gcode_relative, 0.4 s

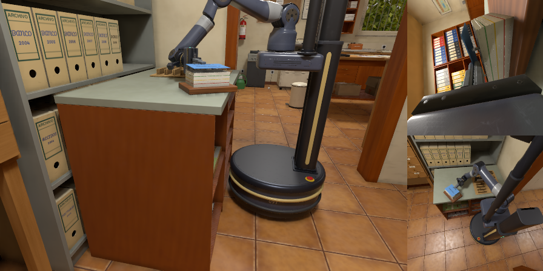R 364 453 877, -76 65 -6, 4 -4 -100, 1. Base. Camera 74 1410 968, 26 -89 -38, -96 -29 1

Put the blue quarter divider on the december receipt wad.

G91 G1 X-0.4 Y0.6 Z-7.1 A0.0 B0.0 C0.0 S0.0
